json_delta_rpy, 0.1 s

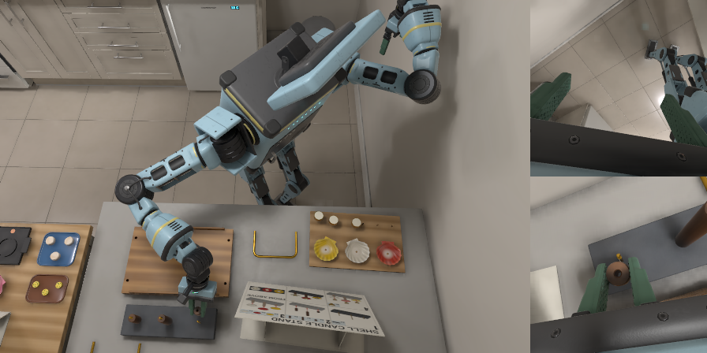R 312 -657 113, 36 -47 -81, -80 -61 0, 25. L 130 476 375, -1 0 -100, 0 -100 0, 110. Base. Camera 591 -582 1378, -34 30 -89, 69 73 -2

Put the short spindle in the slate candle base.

{"right": {"grip": 0.17}}
